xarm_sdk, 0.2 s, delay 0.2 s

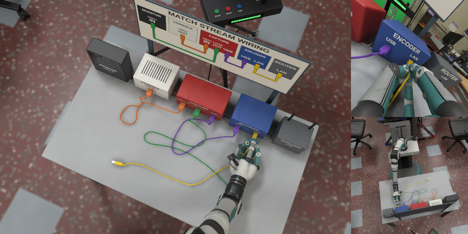R 795 -163 47, 98 2 -18, -3 -95 -30, 2, tips 0 -10 147, 9 -3 150, 3 7 149, -7 7 147, -11 -3 148. Base. Camera 385 -44 1403, 27 13 -95, 43 -90 0
arm.set_servo_cartesian([795.0, -162.5, 47.5, -120.6, -69.6, -59.7])
arm.set_gripper_position(10)
arm.move_thumb(0.0, -9.7, 146.8)
arm.move_index(9.2, -3.1, 150.0)
arm.move_middle(3.2, 6.5, 148.8)
arm.move_ring(-7.5, 6.5, 146.7)
arm.move_little(-10.9, -3.3, 147.5)
base.move(0.0, 0.0, 0.0)

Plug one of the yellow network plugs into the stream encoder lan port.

arm.set_servo_cartesian([787.1, -160.9, 61.1, -139.1, -64.0, -42.4])
arm.set_gripper_position(65)
arm.move_thumb(0.0, -13.7, 146.5)
arm.move_index(14.3, -4.7, 146.5)
arm.move_middle(9.0, 12.0, 146.1)
arm.move_ring(-8.5, 13.1, 146.4)
arm.move_little(-13.9, -4.6, 146.4)
base.move(-0.6, 0.0, 0.0)
